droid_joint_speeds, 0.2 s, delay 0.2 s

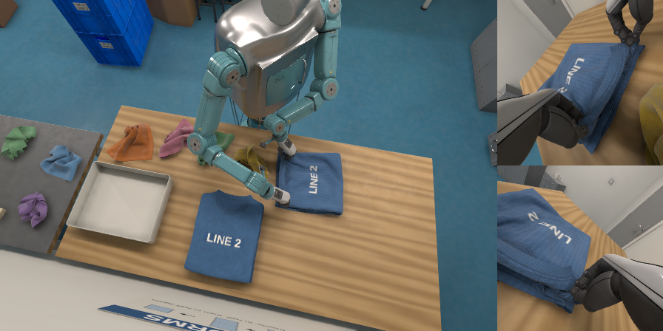R joints 14 39 -14 99 52 -60 -20, 474 -291 825, 2 1 -100, 83 55 2, 0, tips 13 48 121, 21 51 124, 3 54 124. L joints 48 -17 -89 79 17 -107 114, 316 -137 825, -16 -8 -98, -89 -42 18, 0, tips 16 -45 121, 20 -59 125, 3 -56 124. Torso joints 341. Base. Camera 626 -569 1982, -30 22 -93, 61 79 -1

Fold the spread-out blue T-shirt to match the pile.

[0.03, 0.00, -0.02, 0.00, -0.03, -0.04, 0.02, 1.00, 0.000, 0.000, 0.000, 0.000, 0.000, 0.000, 0.000, 0.000, 0.000, 0.00, 0.01, 0.03, 0.01, 0.02, 0.02, -0.01, 1.00, 0.000, 0.000, 0.000, 0.000, 0.000, 0.000, 0.000, 0.000, 0.000, 0.000, 0.000, 0.000, 0.00]
